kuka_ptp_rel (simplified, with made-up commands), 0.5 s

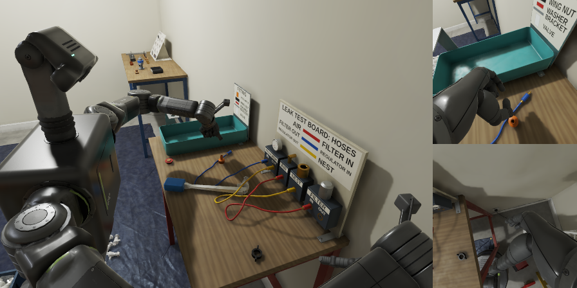R joints 90 50 -73 66 96 -87 56, 571 -304 1053, -30 62 -72, 74 -32 -59, 96, tips 15 -12 123, 21 106 124, 4 106 125, -13 107 122, -28 104 102. L joints 61 73 -63 110 45 -99 144, 460 476 951, 43 -3 -90, 21 -97 13, 8, tips 18 -30 107, 18 -64 108, 6 -43 74, -10 -40 66, -21 -39 60. Torso joints 304. Base. Camera 258 -570 1549, 15 85 -51, 98 -18 0

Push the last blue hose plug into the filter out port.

R: PTP_REL {A1 0.07, A2 0.08, A3 0.03, A4 0.12, A5 0.02, A6 -0.06, A7 0.06}
L: PTP_REL {A1 -2.66, A2 -4.64, A3 -6.33, A4 -4.41, A5 -9.42, A6 2.77, A7 4.58}
L: GRIP(8.3)
